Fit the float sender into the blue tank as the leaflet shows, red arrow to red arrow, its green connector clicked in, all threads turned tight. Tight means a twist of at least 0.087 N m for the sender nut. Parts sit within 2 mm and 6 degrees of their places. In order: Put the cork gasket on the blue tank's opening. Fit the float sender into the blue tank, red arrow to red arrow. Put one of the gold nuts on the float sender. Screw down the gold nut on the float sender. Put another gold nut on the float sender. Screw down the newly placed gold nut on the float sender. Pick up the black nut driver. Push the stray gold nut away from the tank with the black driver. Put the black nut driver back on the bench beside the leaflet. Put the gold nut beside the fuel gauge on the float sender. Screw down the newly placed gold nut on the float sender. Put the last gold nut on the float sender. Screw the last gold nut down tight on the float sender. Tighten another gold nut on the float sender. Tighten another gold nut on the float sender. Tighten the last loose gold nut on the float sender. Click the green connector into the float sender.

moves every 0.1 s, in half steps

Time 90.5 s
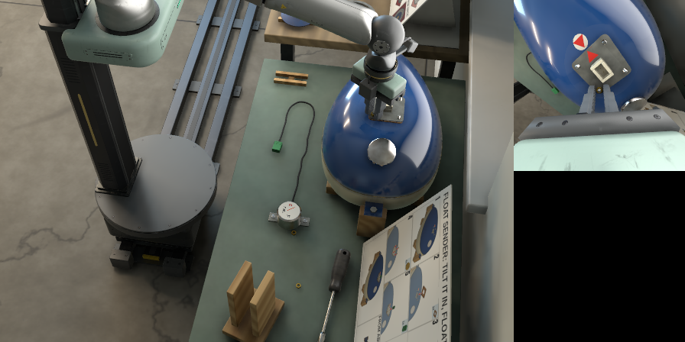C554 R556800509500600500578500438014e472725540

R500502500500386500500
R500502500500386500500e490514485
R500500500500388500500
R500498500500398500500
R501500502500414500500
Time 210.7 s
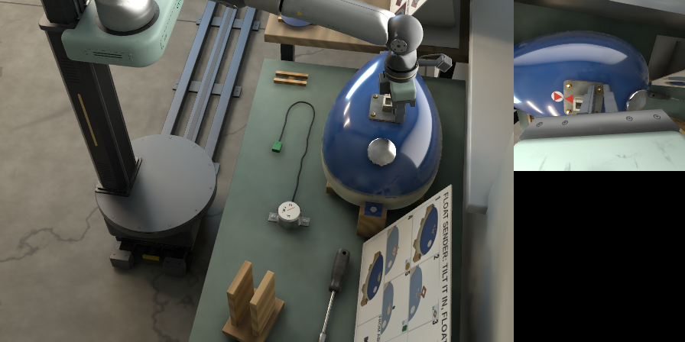C554 R569800506508600496506495400014e482737545

R502502499500498500500
R500500500502522499500
R500500500503556498500
R500500500508586497500
R500500500509602495500
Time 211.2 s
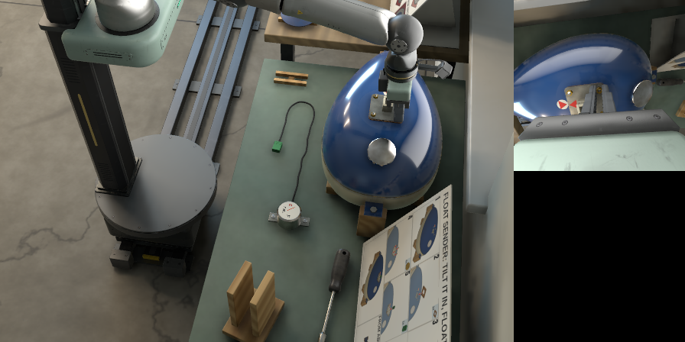C554 R569800506508600496470498405009e482736546

R502500499509608495500
R502500499509610495500
R500500500508612494500e502496499
R500500500508610494500
R500500500509602495500
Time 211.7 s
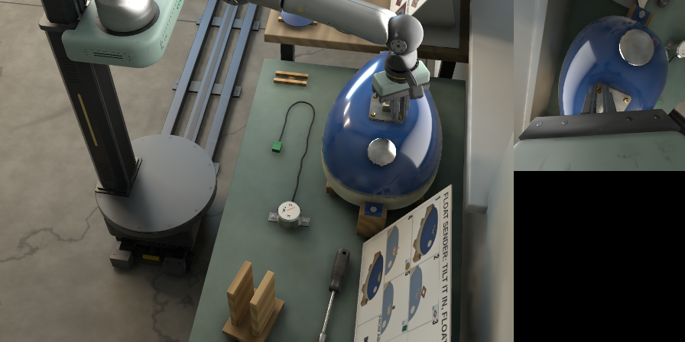C554 R570800506508600495402507480010e483736547

R500500500508582497500
R500500500505556496505
R500500500502530499500
R500500500500500500500
R500500500497458502500
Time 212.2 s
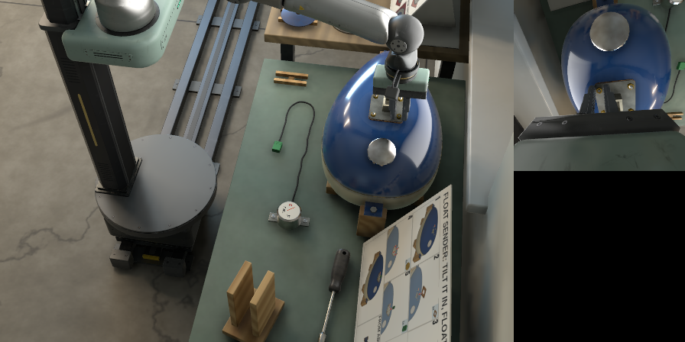C554 R570800506508600496403509523015e483736548

R499498498492422503500
R500500500492406503500
R500500500492400503500
R500502500492398506500
R500502500492398506500
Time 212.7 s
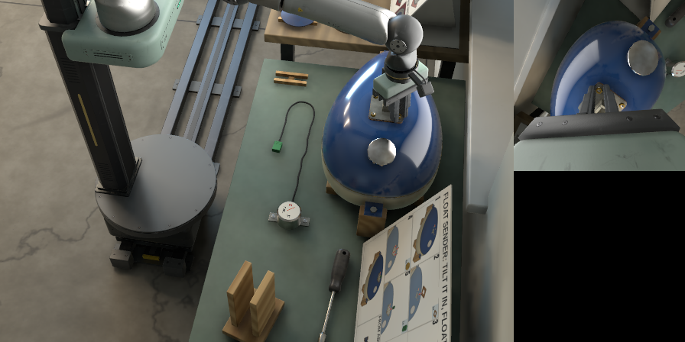C554 R569800506508600495420504440015e483736547

R501500502491398505500
R499498498491402505500
R500498500492408503500e497504490
R502502499495420504500
R499500498497446502500
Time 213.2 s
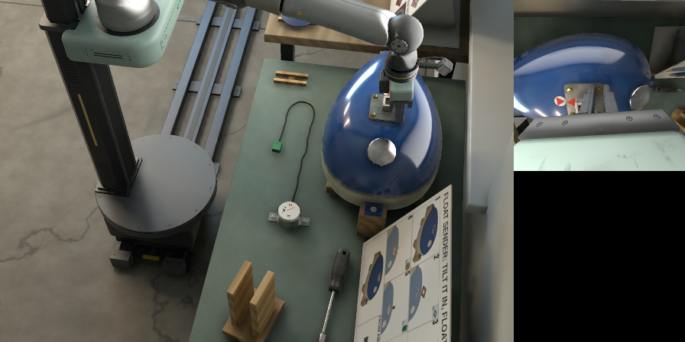C554 R569800506508600496497496400015e482738545

R501500502497472502493
R500498500498496501500
R500502500502522499500
R500502500505556496500
R500502500506586495500
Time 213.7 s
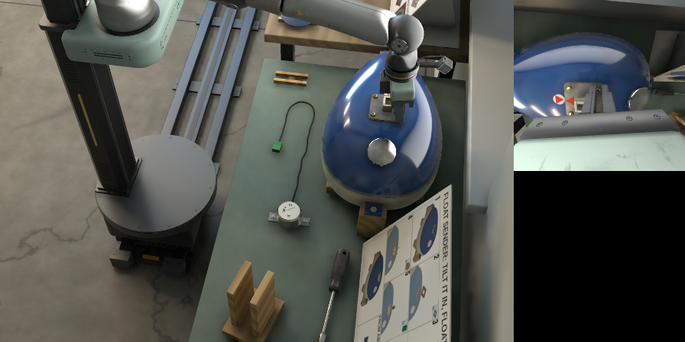C554 R570800506508600496488497401009e482737545

R500502500509602495500
R500502500509608495500
R500500500509610495500
R500500500509612495500e498498501
R500500500509610495500
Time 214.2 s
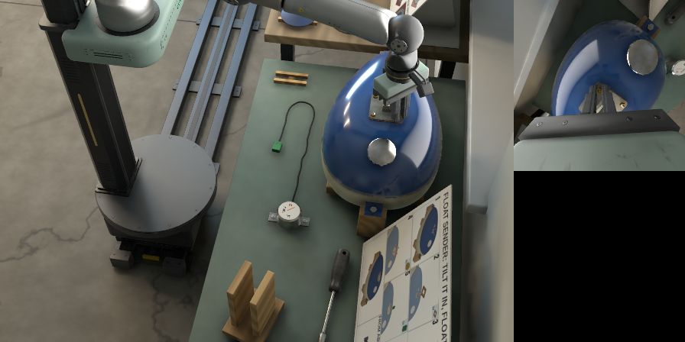C554 R570800506508600495409505460009e483736547

R500500500509602495500
R500500500506582495500
R500500500505558496505
R500500500503530498500
R501500502500500500500
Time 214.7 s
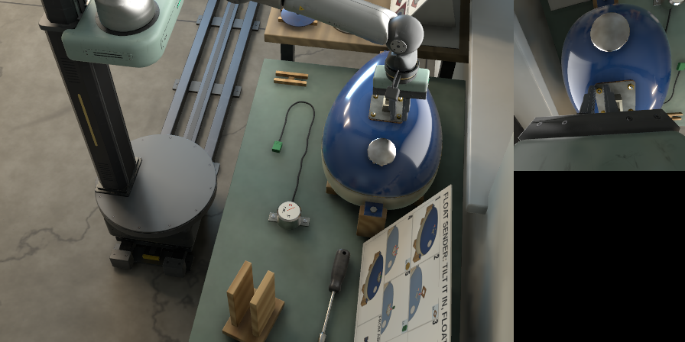C554 R570800506508600496404509526014e483736548

R500500500496458501500
R500500500492422503500
R499500498494406505500
R500502500492400506500
R500502500491398505500
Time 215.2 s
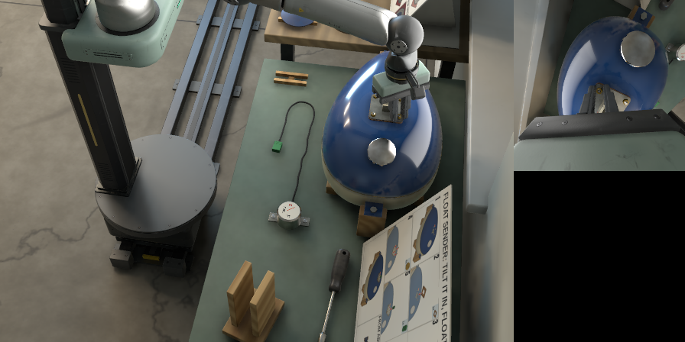C554 R570800506508600496410505457014e483736547

R500498500491398505500
R500498500494400505500
R500500500494400505500e495510491
R500500500492408503500
R500500500492422503500
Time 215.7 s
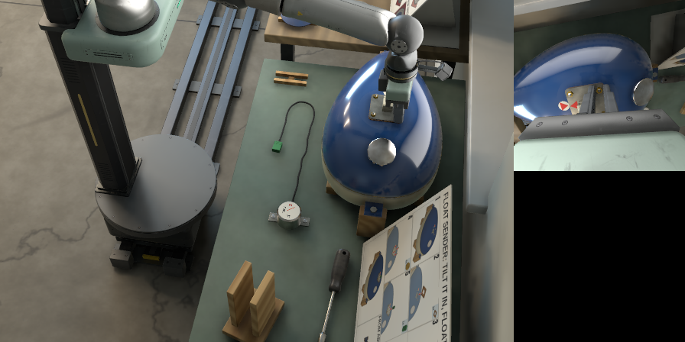C554 R569800506508600496482497402014e482737545

R501500502494446502500
R500502500498470501493
R499500498500496500500
R500500500502522499500
R500500500504556499500
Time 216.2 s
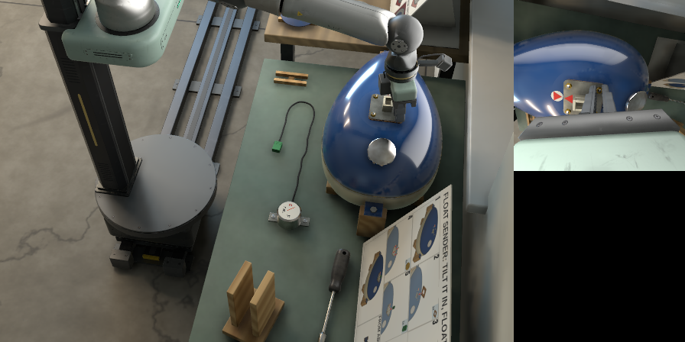C554 R570800506508600496501495400009e482737545

R500500500508586497500
R500500500508602494500
R500500500509608495500
R500500500509612495500
R500500500509612495500
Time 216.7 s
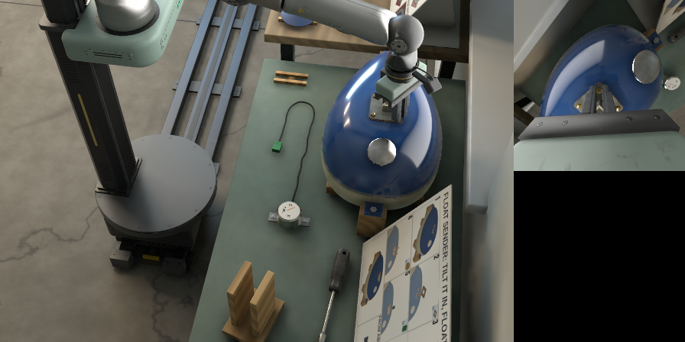C554 R570800506508600495419504441009e483736547

R500500500509610495500e498502501
R500500500509602495500
R500500500506582495500
R500500500505556496500
R500500500503528498500
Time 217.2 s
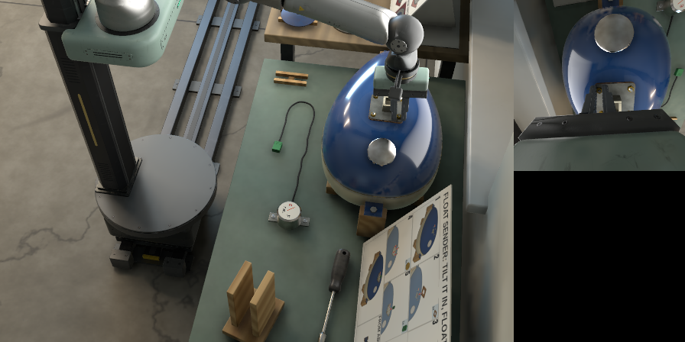C554 R570800506508600496403509521009e483736547

hold
hold
R500500500500502500505
R500500500500498500500
R500500500497464502500
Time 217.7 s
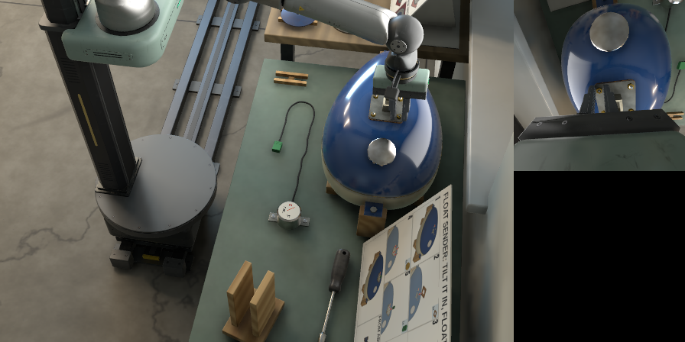C554 R570800506508600496404509525014e483736547

R500500500494428502500
R500500500492408503500
R499498498491402505500
R500502500491400505500
R501502502492398506500
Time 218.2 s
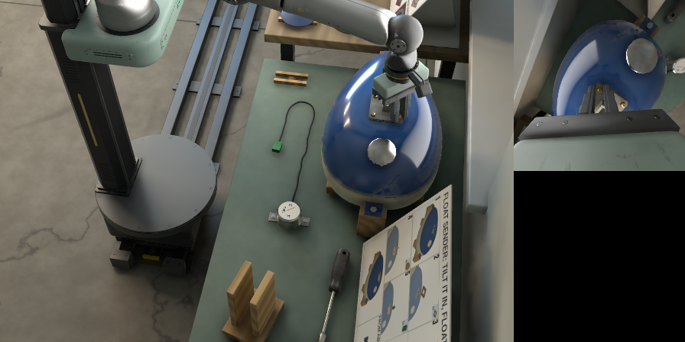C554 R569800506508600495417504444014e482735546

R500500500492398506500
R501500502492400503500
R499500498492406503500
R500500500492416503500
R500500500495440504500e498508494
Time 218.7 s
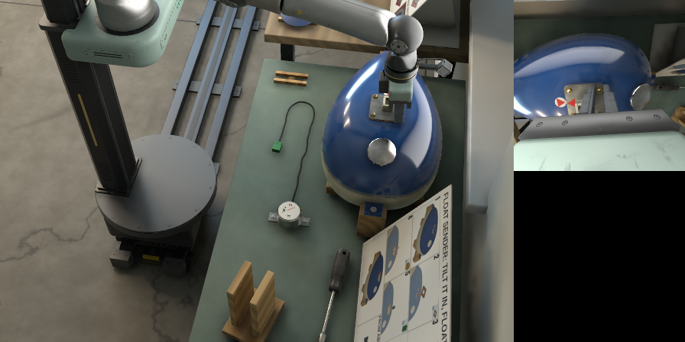C554 R570800506508600495494496400014e482736545

R500498500497466502494
R502502499500492500500
R501500502502516499500
R500500500503550498500
R500500500505580496500
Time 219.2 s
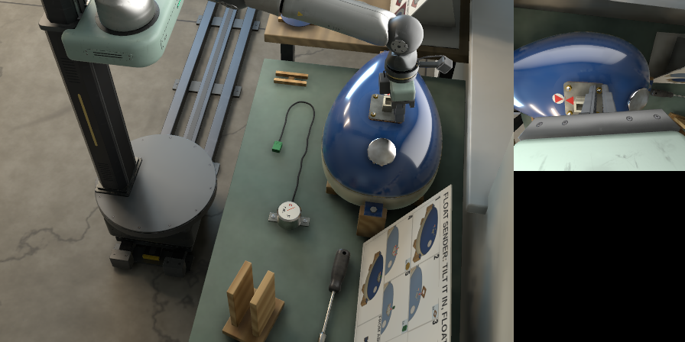C554 R570800506508600495491496401010e482737545

R500500500509600495497
R500500500509608495500
R500500500509610495500
R500500500509610495500
R500500500509610495500
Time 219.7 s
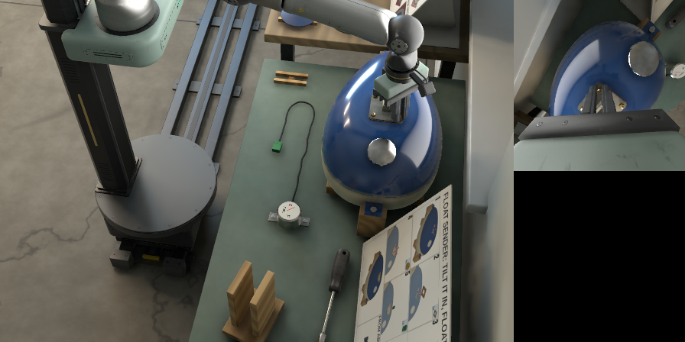C554 R570800506508600495411505456009e483736547

R500500500508608494500e496494498
R500500500506586495500
R500500500506562495505
R500500500503536498500
R499498498502508499500
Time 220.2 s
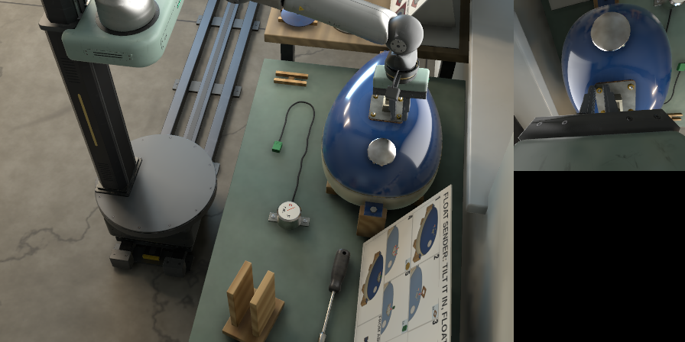C554 R570800506508600495404509525014e483735547

R500500500498466501500
R500500500492428503500
R500500500491408505500
R500500500494400505500
R499502498494398505500
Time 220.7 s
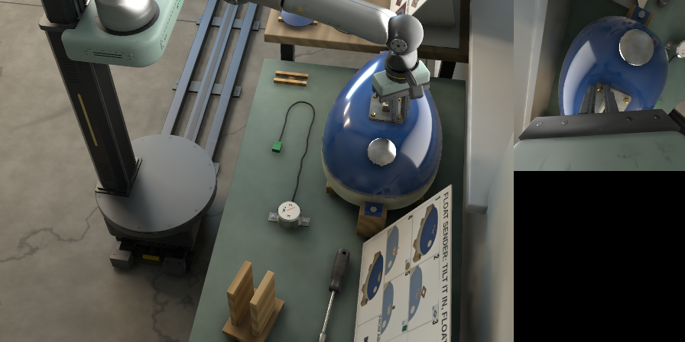C554 R569800506508600496408506461014e483736547

R500502500491398505500
R501500502491398505500
R501500502491400505500
R500500500492406503500
R500498500494418505500
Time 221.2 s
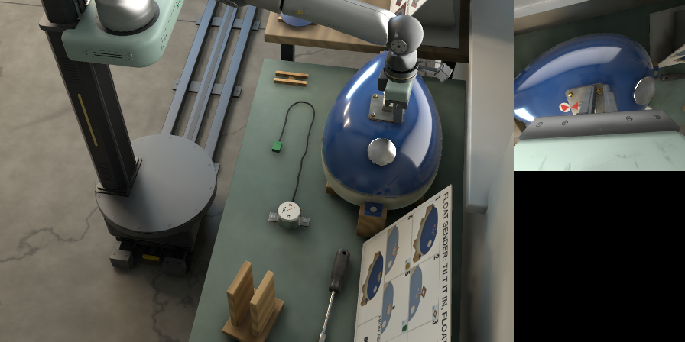C554 R570800506508600495479497402014e482736545

R502500499495442504500
R501502502498466501494
R499500498500490500500
R499498498500514500500
R500500500503550498500e496498495
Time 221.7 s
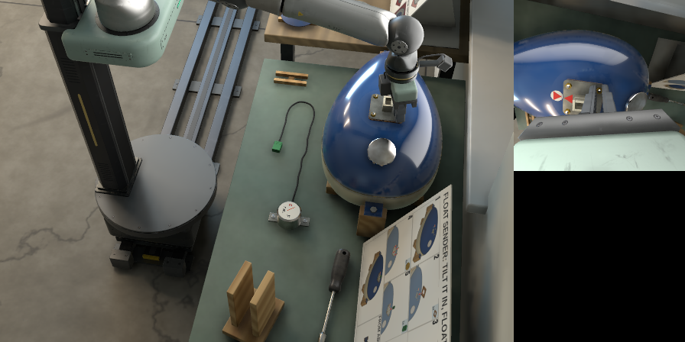C554 R570800506508600496504495400010e482737546

R500500500506582495497
R500500500508600497500
R500500500509608495500
R500500500509610495500
R500498500509610495500
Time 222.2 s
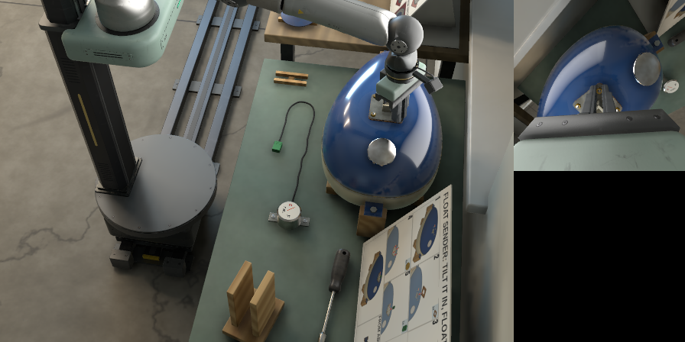C554 R570800506508600496422503438009e483737546

R500498500508610494500
R500498500508606494500
R500498500508586497500
R500498500505562496505
R500498500503536498500
